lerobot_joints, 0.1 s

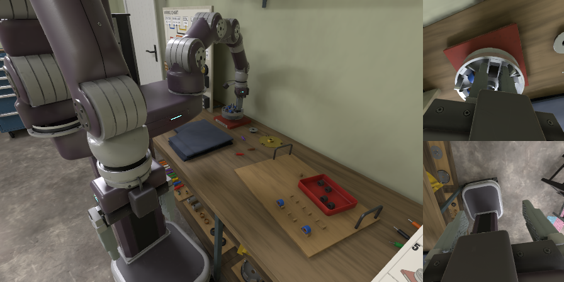R joints -3 15 26 114 0 25 3, 376 -170 236, 0 0 -100, 0 -100 0, 94. L joints 107 62 22 55 0 41 -57, -89 673 89, 0 -1 -100, 77 -64 0, 22. Torso joints 796. Base. Camera 627 -252 555, -61 60 -51, 70 72 1
{"right_j1.pos": -3.1, "right_j2.pos": 14.6, "right_j3.pos": 26.4, "right_j4.pos": 114.0, "right_j5.pos": 0.1, "right_j6.pos": 25.1, "right_j7.pos": 3.0, "right_grip.pos": 100, "left_j1.pos": 107.1, "left_j2.pos": 62.5, "left_j3.pos": 21.5, "left_j4.pos": 54.9, "left_j5.pos": -0.1, "left_j6.pos": 41.5, "left_j7.pos": -57.1, "left_grip.pos": 23, "t1.pos": 796.0, "forward.pos": 0.0, "left.pos": 0.0, "turn_left.pos": 0.0}

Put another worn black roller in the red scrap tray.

{"right_j1.pos": -3.1, "right_j2.pos": 14.6, "right_j3.pos": 26.4, "right_j4.pos": 114.0, "right_j5.pos": 0.1, "right_j6.pos": 25.1, "right_j7.pos": 3.0, "right_grip.pos": 100, "left_j1.pos": 107.1, "left_j2.pos": 62.5, "left_j3.pos": 21.5, "left_j4.pos": 54.8, "left_j5.pos": -0.2, "left_j6.pos": 41.6, "left_j7.pos": -57.0, "left_grip.pos": 0, "t1.pos": 795.9, "forward.pos": 0.0, "left.pos": 0.1, "turn_left.pos": 0.0}
